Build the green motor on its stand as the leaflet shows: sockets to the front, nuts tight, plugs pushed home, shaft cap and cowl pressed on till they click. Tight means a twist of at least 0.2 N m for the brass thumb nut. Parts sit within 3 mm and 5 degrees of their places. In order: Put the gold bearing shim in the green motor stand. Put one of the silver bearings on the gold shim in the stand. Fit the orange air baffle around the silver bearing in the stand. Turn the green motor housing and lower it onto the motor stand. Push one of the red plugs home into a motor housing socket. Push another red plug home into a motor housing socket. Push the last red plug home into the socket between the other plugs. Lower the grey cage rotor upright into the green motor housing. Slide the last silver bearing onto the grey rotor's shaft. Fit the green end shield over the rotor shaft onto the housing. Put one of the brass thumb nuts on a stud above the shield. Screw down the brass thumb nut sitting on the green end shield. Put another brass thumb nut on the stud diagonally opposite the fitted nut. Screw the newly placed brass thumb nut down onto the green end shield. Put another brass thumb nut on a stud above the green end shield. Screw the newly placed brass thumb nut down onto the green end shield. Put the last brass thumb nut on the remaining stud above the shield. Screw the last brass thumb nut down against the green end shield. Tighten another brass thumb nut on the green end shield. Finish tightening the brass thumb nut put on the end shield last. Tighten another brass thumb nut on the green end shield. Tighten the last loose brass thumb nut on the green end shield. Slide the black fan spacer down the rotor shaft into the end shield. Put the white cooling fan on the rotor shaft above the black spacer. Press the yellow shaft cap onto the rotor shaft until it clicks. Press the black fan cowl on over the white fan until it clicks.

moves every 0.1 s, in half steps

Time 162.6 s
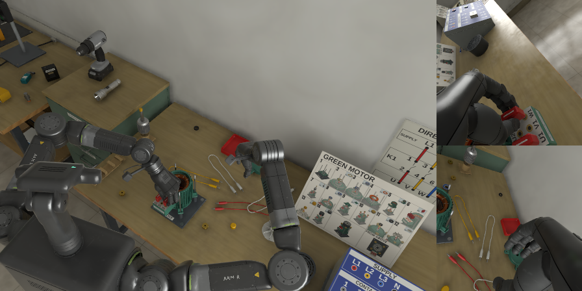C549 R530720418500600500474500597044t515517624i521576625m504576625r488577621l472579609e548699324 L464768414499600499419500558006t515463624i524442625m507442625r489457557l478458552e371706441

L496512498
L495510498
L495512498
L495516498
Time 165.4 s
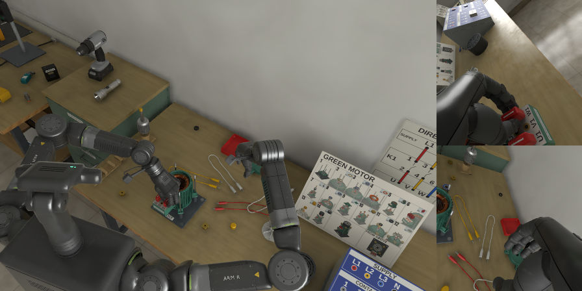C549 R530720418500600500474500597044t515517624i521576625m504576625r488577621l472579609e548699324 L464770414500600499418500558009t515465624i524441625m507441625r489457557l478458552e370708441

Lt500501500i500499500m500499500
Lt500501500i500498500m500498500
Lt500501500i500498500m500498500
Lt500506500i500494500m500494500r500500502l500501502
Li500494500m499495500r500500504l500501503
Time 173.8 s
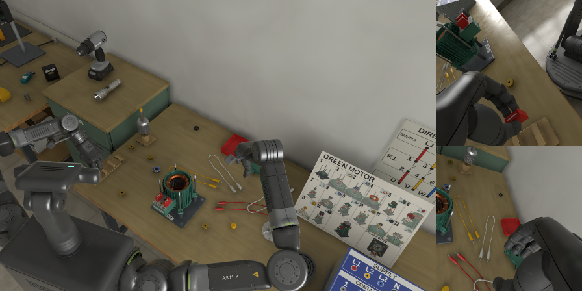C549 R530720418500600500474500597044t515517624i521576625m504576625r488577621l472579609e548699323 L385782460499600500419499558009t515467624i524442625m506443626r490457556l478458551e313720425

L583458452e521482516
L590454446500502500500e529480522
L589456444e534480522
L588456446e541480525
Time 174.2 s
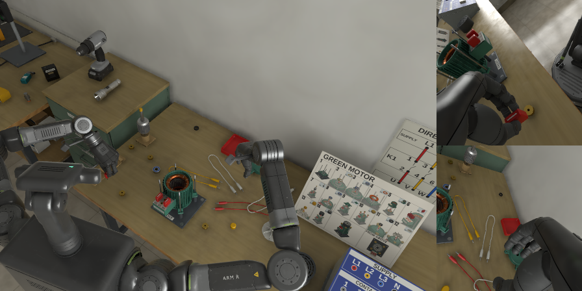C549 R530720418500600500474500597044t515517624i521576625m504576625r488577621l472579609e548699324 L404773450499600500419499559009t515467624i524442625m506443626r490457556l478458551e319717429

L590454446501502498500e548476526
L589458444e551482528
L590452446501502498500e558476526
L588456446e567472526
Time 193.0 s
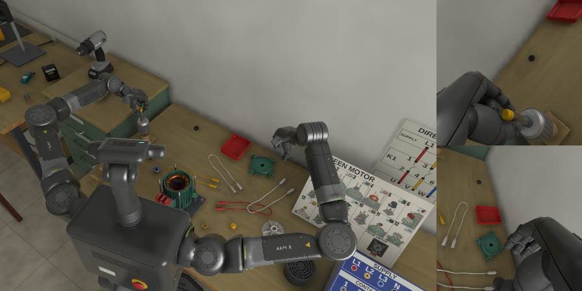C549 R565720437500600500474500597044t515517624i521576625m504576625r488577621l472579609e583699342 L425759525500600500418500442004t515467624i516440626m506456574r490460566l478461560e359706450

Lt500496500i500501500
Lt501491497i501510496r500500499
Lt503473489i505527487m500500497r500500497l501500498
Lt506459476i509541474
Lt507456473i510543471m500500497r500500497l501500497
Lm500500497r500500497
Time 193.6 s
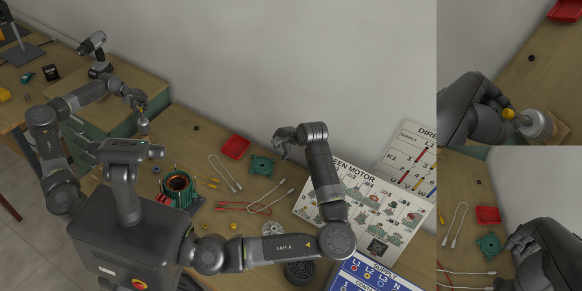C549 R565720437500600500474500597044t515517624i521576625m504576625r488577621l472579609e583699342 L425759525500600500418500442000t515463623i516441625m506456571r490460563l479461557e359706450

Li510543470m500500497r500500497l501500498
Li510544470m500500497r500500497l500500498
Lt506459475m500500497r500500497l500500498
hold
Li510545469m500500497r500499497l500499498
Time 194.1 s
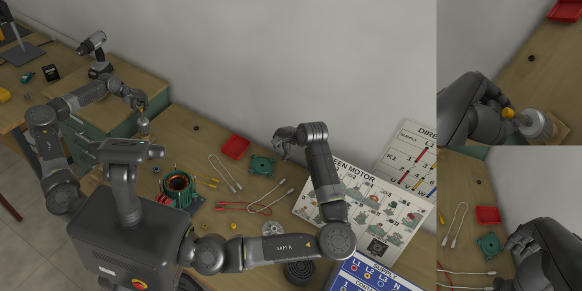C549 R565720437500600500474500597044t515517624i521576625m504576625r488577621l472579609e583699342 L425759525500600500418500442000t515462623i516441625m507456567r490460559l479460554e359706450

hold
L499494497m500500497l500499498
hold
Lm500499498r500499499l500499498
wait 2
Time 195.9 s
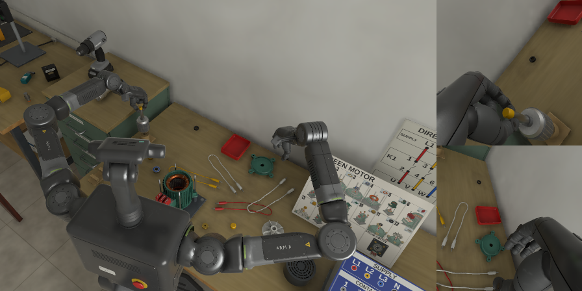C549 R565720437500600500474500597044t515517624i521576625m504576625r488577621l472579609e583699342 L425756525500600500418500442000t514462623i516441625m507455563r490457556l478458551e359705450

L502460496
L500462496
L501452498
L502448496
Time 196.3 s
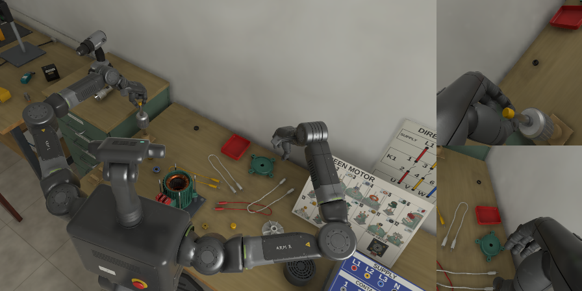C549 R565720437500600500474500597044t515517624i521576625m504576625r488577621l472579609e583699342 L425749525500600500418500442000t514462623i516441625m507455563r490457556l478458551e359703450

L502452496
L500458496e507480499
L500466496
L500470496
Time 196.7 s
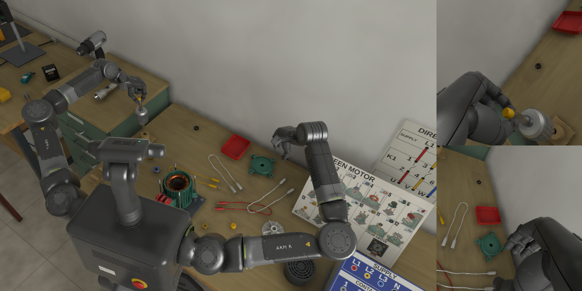C549 R565720437500600500474500597044t515517624i521576625m504576625r488577621l472579609e583699342 L425742525500600500418500442000t514462623i516441625m507455563r490457556l478458551e360700449

hold
L501484498t508460475i510545469
hold
hold
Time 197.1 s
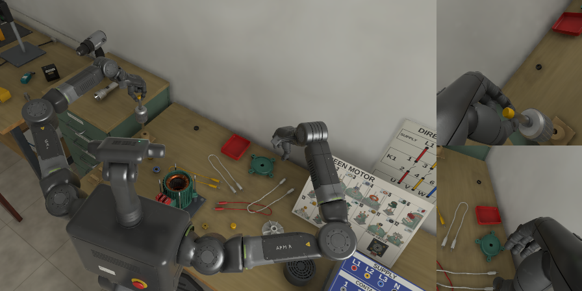C549 R565720437500600500474500597044t515517624i521576625m504576625r488577621l472579609e583699342 L425741525500600500418500442000t514462623i516441625m507455563r490457556l478458551e360699449

hold
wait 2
L500488496
hold
hold
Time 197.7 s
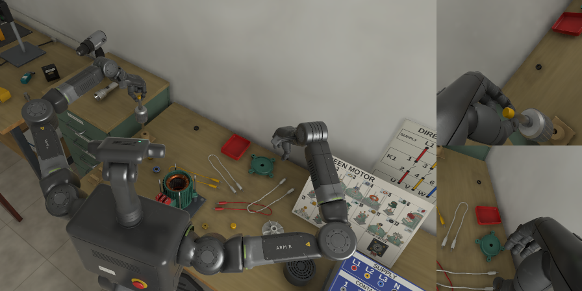C549 R565720437500600500474500597044t515517624i521576625m504576625r488577621l472579609e583699342 L425741525500600500418500442000t514462623i516441625m507455563r490457556l478458551e360699449

L502486490501502498500
L507484484501504498500
L510480478500506500500
L512478473500510500500
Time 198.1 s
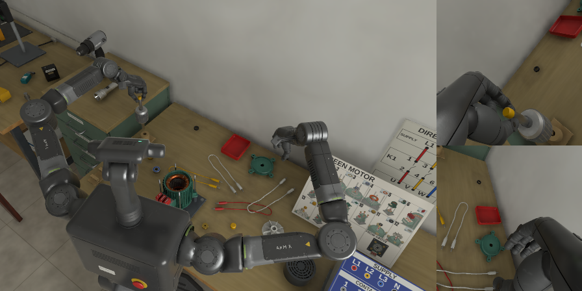C549 R565720437500600500474500597044t515517624i521576625m504576625r488577621l472579609e583699342 L426740523500600500417500445000t514462623i516441625m507455563r490457556l478458551e359699449

L515476467500512500500
L517476462500514500500
L522472457500514500500t509460476
L523468453500516500500
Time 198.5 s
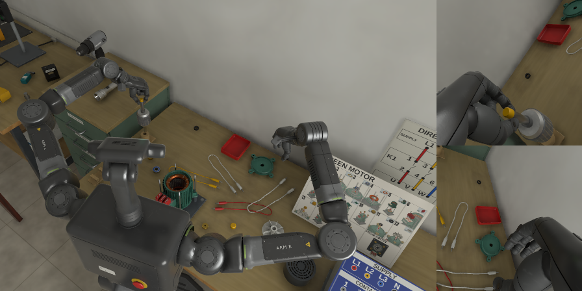C549 R565720437500600500474500597044t515517624i521576625m504576625r488577621l472579609e583699342 L430737516500600500412500453000t514462623i516441625m507455563r490457556l478458551e358698448

L526466448500520500500e498488495
L528466443498522499500e498490495
L529466441498522499500e498490495
L529462441501522498500e500486496
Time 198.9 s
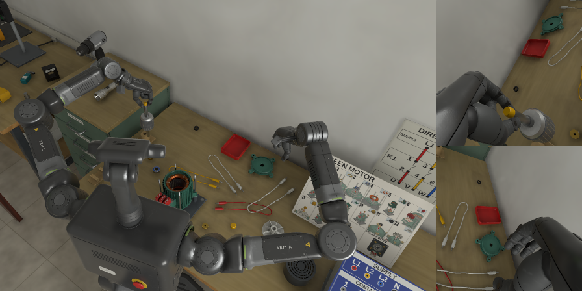C549 R565720437500600500474500597044t515517624i521576625m504576625r488577621l472579609e583699342 L436732505500600500406500466000t518462623i516441625m507455563r490457556l478458551e357697447

L529464441499522497500e502486496
L529464441498522499500e503488497
L529466441498522499500t503461476i511545469e508490501
L529466441500522500500e506492501
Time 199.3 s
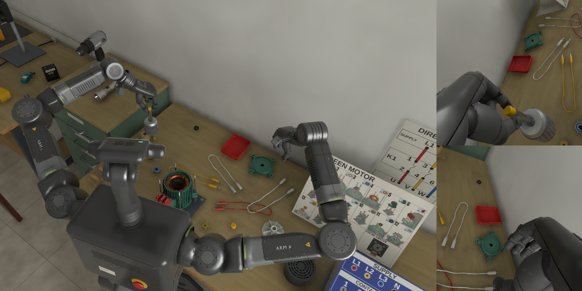C549 R565720437500600500474500597044t515517624i521576625m504576625r488577621l472579609e583699342 L442727494501600500402501482000t520462623i516441625m507455563r490457556l478458551e357694446

L529464441500522500500e510490502
L527464440498522499500e511484500
L526464442498522499500t501461476e513484501
L526466442498522499500e514484502
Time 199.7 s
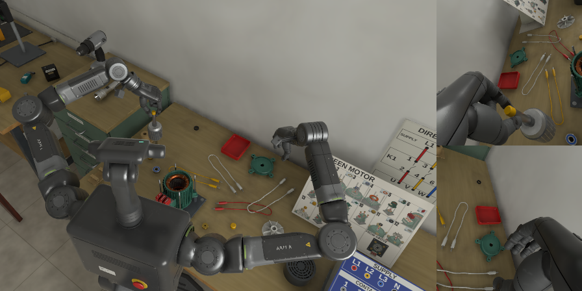C549 R565720437500600500474500597044t515517624i521576625m504576625r488577621l472579609e583699342 L448722482501600500400501498000t520462623i516441625m507455563r490457556l478458551e359692446

L529466441498522499500
L529466441498522499500
L528464443500522500500
L526464442500522500500t501461476i511546468
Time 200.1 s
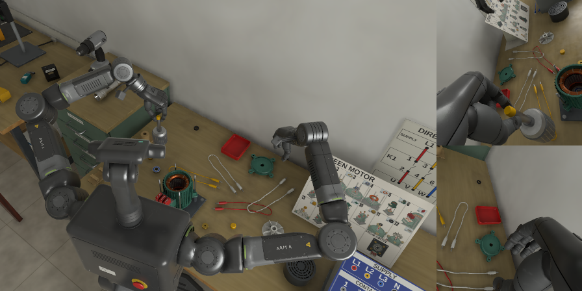C549 R565720437500600500474500597044t515517624i521576625m504576625r488577621l472579609e583699342 L455717470501600499401501514000t519462623i516441625m507455563r490457556l478458551e362689447

L526466442498522499500
L527466440498522499500e524484504
L529468441498522499500e527480503
L529466441500522500500t501461476e529482504
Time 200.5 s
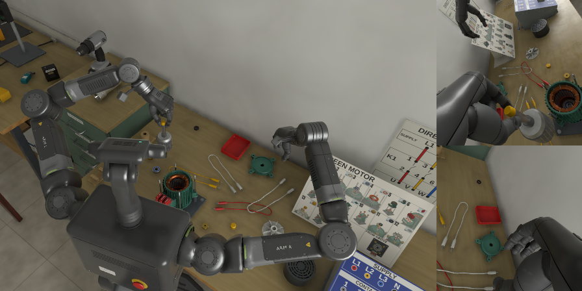C549 R565720437500600500474500597044t515517624i521576625m504576625r488577621l472579609e583699342 L461712458502600499404502530000t519462623i516441625m507455563r490457556l478458551e367686448

L526468442500520500500e531480503
L526470444498520499500e531482503
L526472444498520499500t501462476i511546467e531484503
L524476447498520499500e533486504
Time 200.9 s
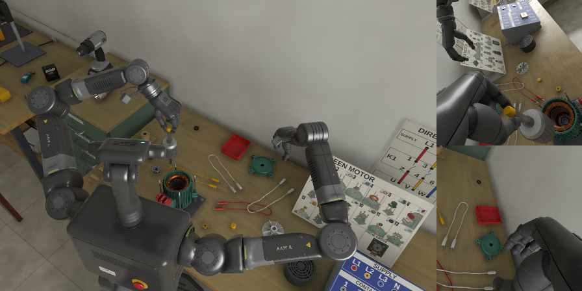C549 R565720436500600500474500597044t515517624i521576625m504576625r488577621l472579609e583699342 L467707446501600498410502543000t517462623i516440625m507455563r490457556l478458551e374683449

L521484453500518500500e529490504
L519488458500514500500e525490503
L514496465498512499500e520498505
L508500473498510499500e514500504
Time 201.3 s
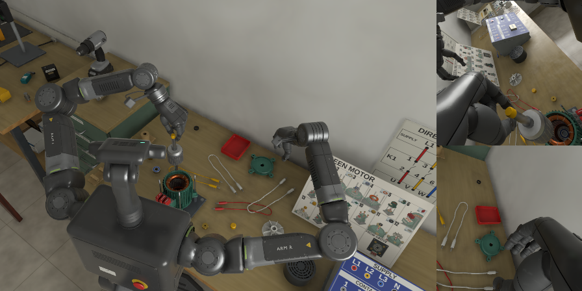C549 R565720436500600500474500597044t515517624i521576625m504576625r488577621l472579609e583699342 L472706438502600498415503553000t509451618i518456619m507455563r490457556l478458551e379681450

L503520484499508502500t512472482i507528480e511504505
L501524494500506500500t509484491i500504500
L498514499t505520513i494473519m500503512r500503511l501503509
Lt505519512i495476515
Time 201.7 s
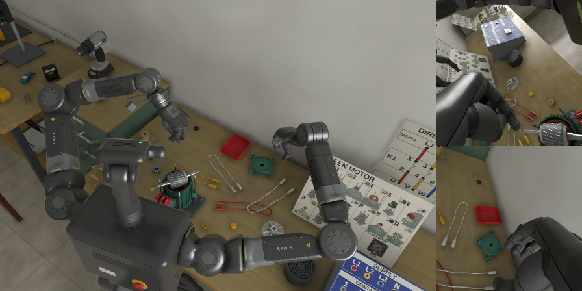C549 R565720436500600500474500597044t515517624i521576625m504576625r488577621l472579609e583699342 L473709436501600498418503557000t510443615i520468615m506455564r490458558l478459552e380682451

L496500498i496482510
L496498498t501509504r500500502l500500502
Lt505512505i498484506m500500503
Lt505523506i497470507m499501513
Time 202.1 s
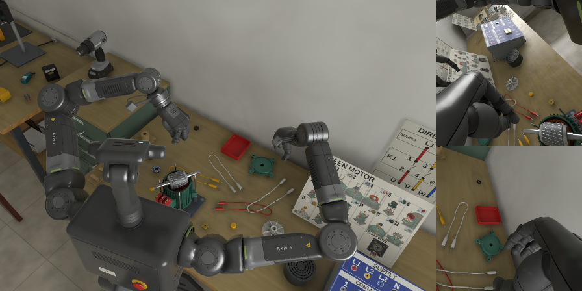C549 R565720436500600500474500597044t515517624i521576625m504576625r488577621l472579609e583699342 L473709436501600497418503557000t507452622i518457623m507457574r490460566l479461559e380682451

Lt502536505i500455505m498485536
Lt501548501i503450501m499453547
Lt504538498i505465497m501440535
Lt506525497i506481497m502452514
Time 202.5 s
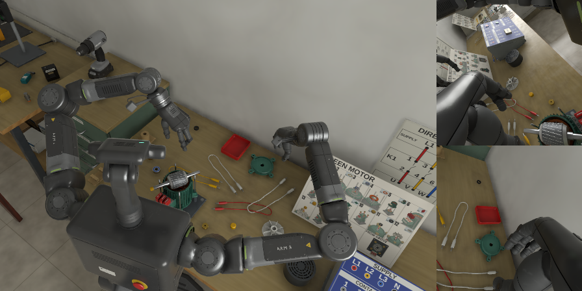C549 R565720436500600500474500597044t515517624i521576625m504576625r488577621l472579609e583699342 L473709436501600497418503557072t510498626i520406628m505417624r490460566l479461559e380682451

Lt505512498i504488497m501477501
Lt501507498m500492499
Lt500504499m500497500
Lm500499500
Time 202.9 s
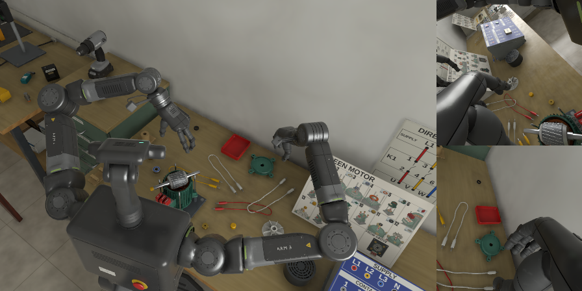C549 R565720436500600500474500597044t515517624i521576625m504576625r488577621l472579609e583699342 L473709436501600497418503557096t515512623i524395625m506394625r490460566l479461559e380682451

hold
Rm500500501
Rt499499501i500503501m500498500
Rt500492502i499511502m500485492r500491498l501497500
Rt500481501i497521501m501475476r501474485l504480495
Rt500475499i495524498m502472459r502466464l507462477
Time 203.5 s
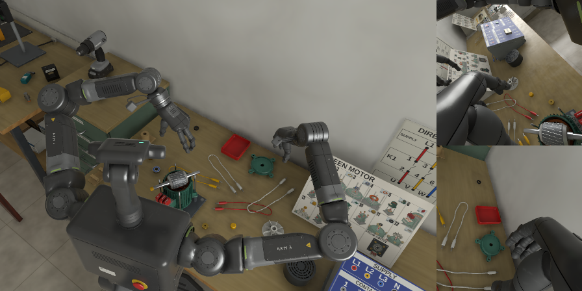C549 R565720436500600500474500597051t515508626i519588627m505561615r488566617l473572609e583699342 L473709436501600497418503557096t515513623i524395625m506394625r490460566l479461559e380682451

Rt500480497i496517496m501483459r502474452l506465459
Rm501493478r501489462l503482458
Rt500495499m501498493r501499481l500497474
Rm500500497l500501490
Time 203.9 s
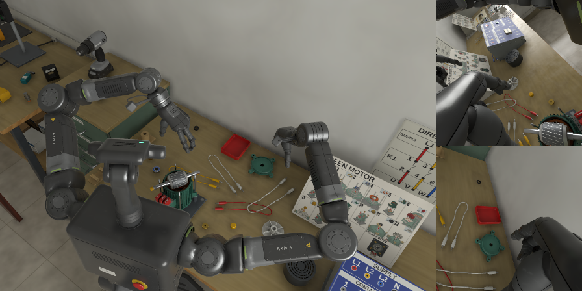C549 R565720436500600500474500597069t515488623i516601625m506543578r490540568l479538563e583699342 L473709436501600497418503557096t515513623i524395625m506394625r490460566l479461559e380682451

Rr500500498l500501497
Lt500499500i500501500m500502500
Rm500500499 L497508497506506496500t500493501i500507501m500507500
L495524496516512494500t500488501i500512500m500512500
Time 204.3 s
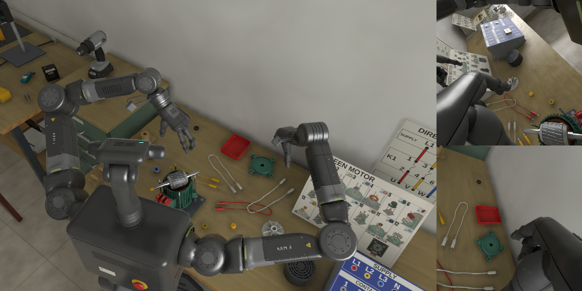C549 R565720436500600500474500597069t515488623i516601625m506544575r490540566l478539560e583699342 L473710436502600499419502558096t515510623i523400626m506396625r490460566l479461559e380683451

L494536495520516489500t500485501i500508499m500513500
L492542494519520487500t500488500i500505498m500512500
L492544494518522484500t500494500m500505500
L491546496518522484500t500497500i500501500m500501500e474526504
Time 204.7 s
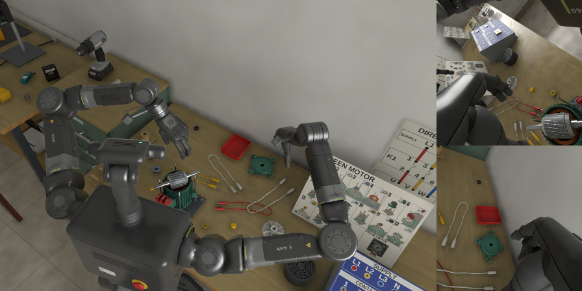C549 R565720436500600500474500597069t515488623i516601625m506544574r490540566l478539560e583699342 L473718435511599512427500569070t515495624i523409625m506411625r490460566l479461559e377688452

L491546496517520481500i500504500m500502500
L492544494515520481500
L491544496515520481500
L490546498515522481500
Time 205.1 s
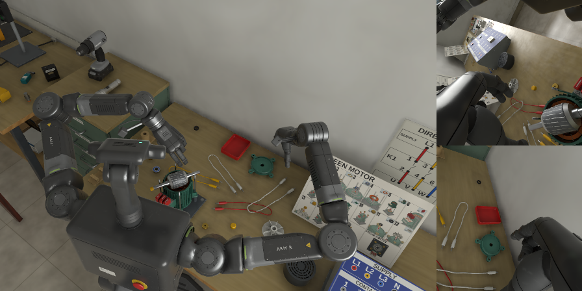C549 R565720436500600500474500597069t515488623i516601625m506544574r490540566l478539560e583699342 L472728435527594521438500579067t515494624i523412625m506412625r490460566l479461559e371695453

L490548498514522480500
L491546496512522479500e472540498
L491546496512520479500e471542496
L490546498511520481500e471546496
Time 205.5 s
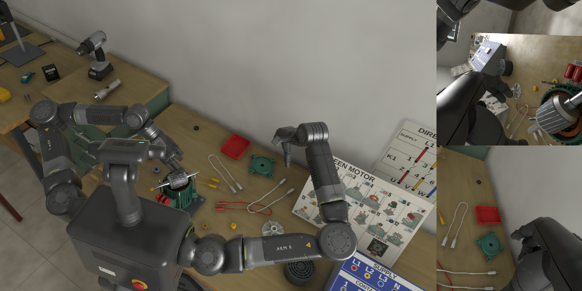C549 R565720436500600500474500597069t515488623i516601625m506544574r490540566l478539560e583699342 L471738435544587524451500587067t515494624i523412625m506413625r490460566l479461559e365704453

L492550499507516485500
L496552500
L496542498501502498500
hold
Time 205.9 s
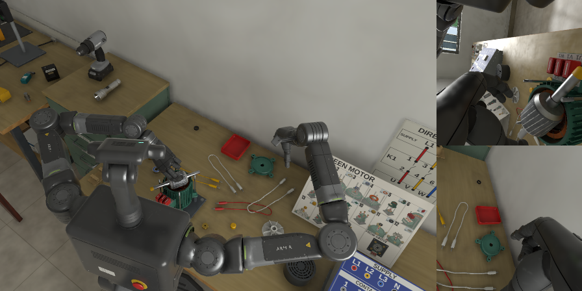C549 R565720436500600500474500597069t515488623i516601625m506544574r490540566l478539560e583699342 L471748434551583524458500591067t515494624i523412625m506413625r490460566l479461559e362712452

R498498499 L498500499
hold
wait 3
L497500503
hold
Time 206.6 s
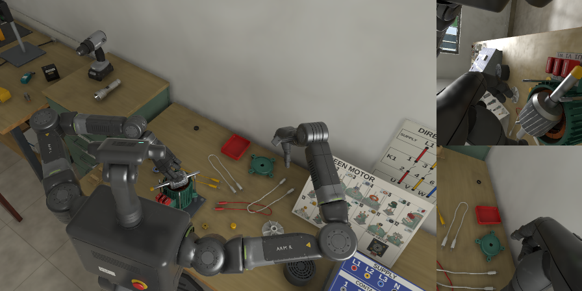C549 R565720436500600500474500597069t515488623i516601625m506544574r490540566l478539560e583699342 L471748435551583524458500591067t515494624i523412625m506413625r490460566l479461559e362712452

hold
L498500499
L499512497
L500526496500498500500
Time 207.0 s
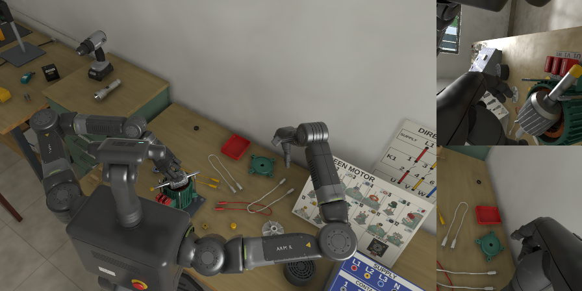C549 R565720436500600500474500597069t515488623i516601625m506544574r490540566l478539560e583699342 L471750435551583524458500591067t515494624i523412625m506413625r490460566l479461559e362713452

L499536497
L498536499
L498532499e500508500
L498526499
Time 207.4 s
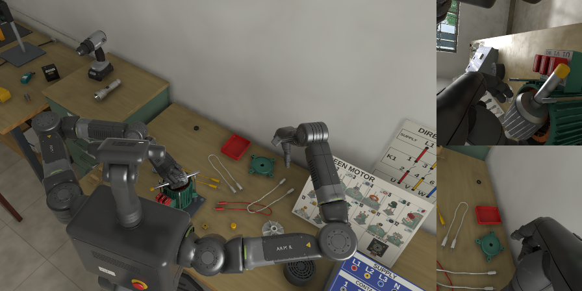C549 R565720437500600500474500597069t515488623i516601625m506544574r490540566l478539560e583699342 L471757435551583524457500590067t515494624i523412625m506413625r490460566l479461559e362716452

L498514499
hold
hold
hold
L498500499
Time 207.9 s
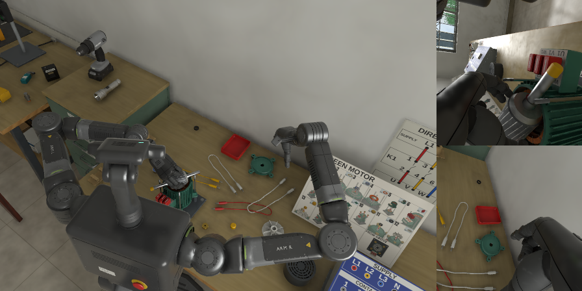C549 R565720436500600500474500597069t515488623i516601625m506544574r490540566l478539560e583699342 L471759435551583524457500590067t515494624i523412625m506413625r490460566l479461559e362716452

L498506499
L498508499499502502500
L498508499
L498508499500500500500
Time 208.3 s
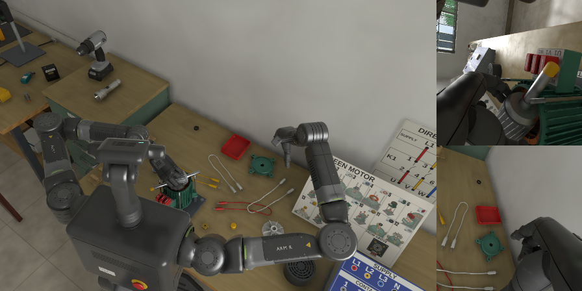C549 R565720436500600500474500597069t515488623i516601625m506544574r490540566l478539560e583699342 L471761435550583523458500591067t515494624i523412625m506413625r490460566l479461559e362717453

L499510497
L497506497
L496502498
hold
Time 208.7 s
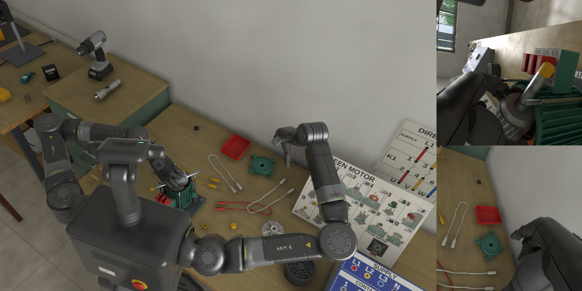C549 R565720436500600500474500597069t515488623i516601625m506544574r490540566l478539560e583699342 L471762434550583524457500590067t515494624i523412625m506413625r490460566l479461559e362718453

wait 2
Lt500495500i501506500m500505500
hold
Lt500495500i500505500m500505500
Lt500495500i500505500m500505500
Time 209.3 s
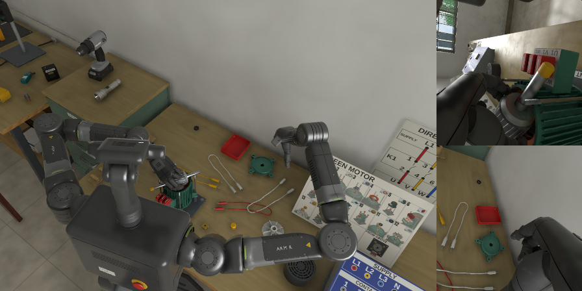C549 R565720436500600500474500597069t515488623i516601625m506544574r490540566l478539560e583699342 L471762434550583524457500590057t515490624i524417625m506417625r490460566l479461559e362718453

Li500501500m501500500
Lt500496500m500499500
Lt501483498i499509499m500509498r500499499l500499499
Lt502464491i498519497m499519495r500500497l501499498
Lt504451482i497527494m499526492l501499497
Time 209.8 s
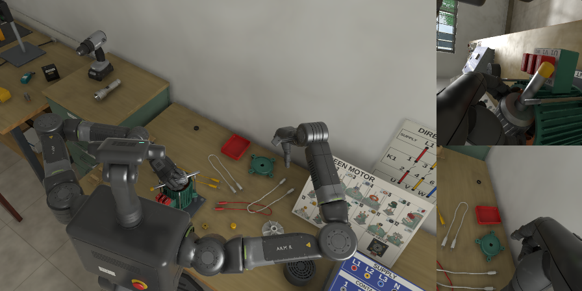C549 R565720437500600500474500597069t515488623i516601625m506544574r490540566l478539560e583699342 L471763435550583524457500590051t515485624i524419625m506419625r490460564l479461558e362718453

L498498499r500500497
Lt505451481i498528494m500526492r500500497l501500498
Lr500500497l500500498
Lr500500497l500500498
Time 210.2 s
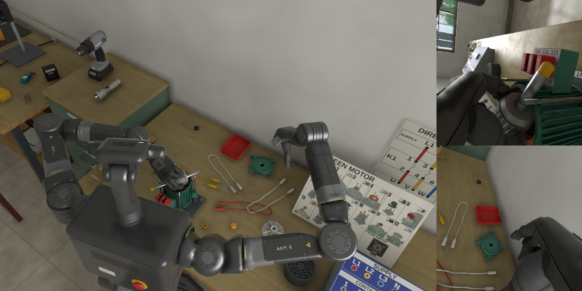C549 R565720436500600500474500597069t515488623i516601625m506544574r490540566l478539560e583699342 L471762435550583524457500590050t516485624i525420625m507419625r490460560l479460555e362718453

hold
Lr500499497l500499498
L498498499
L498496499
L498492499r500499498l500499498
L498490499
L498484499
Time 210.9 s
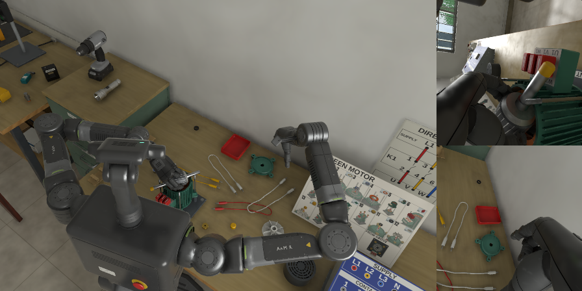C549 R565720437500600500474500597069t515488623i516601625m506544574r490540566l478539560e583699342 L471762435550583524457500590050t516485625i525420625m507419625r490459556l478459551e362718453

L496478498r500498499
L497472497
L497468497
L495460496
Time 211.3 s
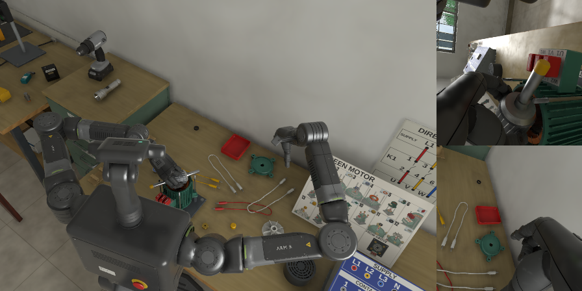C549 R565720437500600500474500597069t515488623i516601625m506544574r490540566l478539560e583699342 L471759435550583524457500591050t518485625i525420625m507420625r490457556l478458551e362716453

L495460498
L496464498
L496472498t501451480i496528493
L496474498
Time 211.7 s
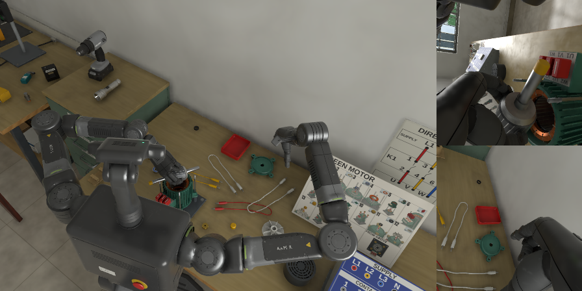C549 R565720437500600500474500597069t515488623i516601625m506544574r490540566l478539560e583699342 L471753435550583524457500591050t518485625i525420625m507420625r490457556l478458551e362714453

L497478497
L497482497
Le498490499
hold
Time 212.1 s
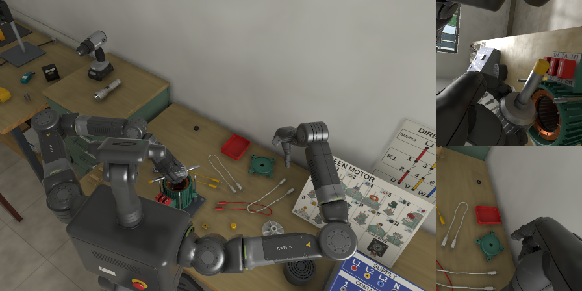C549 R565720437500600500474500597069t515488623i516601625m506544574r490540566l478539560e583699342 L471751434550583524457500591050t518485625i525420625m507420625r490457556l478458551e362713453

Lt500451480
hold
Rt500505501i499496500 L496490498
Rt500511501i499490500 L498488499499498502500
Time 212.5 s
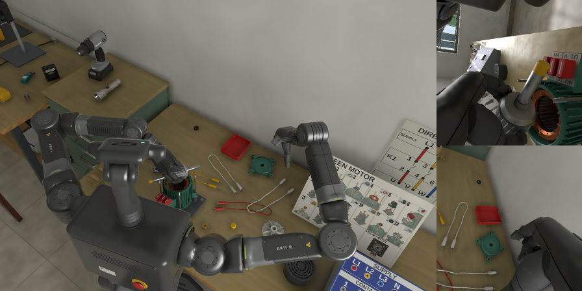C549 R565720437500600500474500597067t515489623i515599626m506544574r490540566l478539560e583699342 L471751434550583524457500590050t517485625i525420625m507420625r490457556l478458551e362713453

Rt500513501i500491500 L498482499498496505500
Rt500513500 L499480497496494509500
Rt500512500i500494499 L499476497494494513500
Rt500513500i500490500 L501474498491494516500
